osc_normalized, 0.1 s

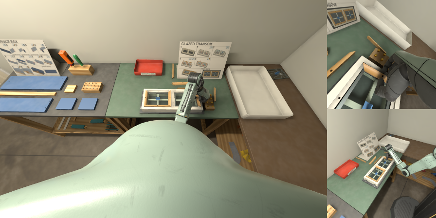R 572 -269 61, 3 16 -99, -3 -99 -16, 10, tips 23 37 128, 23 79 131, 8 52 89, -13 49 79. Base. Head 0 62. Camera 95 -1 788, 47 0 -88, 0 -100 0

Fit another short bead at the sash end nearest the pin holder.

[0.001, 0.011, 0.002, 0.000, 0.000, 0.000, 0.80, 0.000, 0.000, 0.000, 0.000, 0.000, 0.000, 0.000, 0.000, 0.000, 0.000, 0.000, 0.000, 0.000, 0.000, 0.000, 0.000, 0.000]
